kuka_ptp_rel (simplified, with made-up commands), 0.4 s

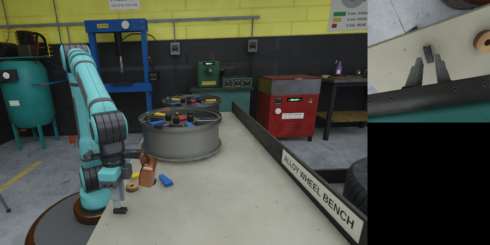R joints 118 -2 117 0 65 -54, -198 -479 43, 0 0 -100, 90 43 0, 23. Base. Camera -564 -931 435, 82 50 -28, 51 -86 -3

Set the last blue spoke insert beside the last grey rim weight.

PTP_REL {A1 -1.62, A2 -0.60, A3 0.51, A4 -0.02, A5 0.12, A6 1.88}
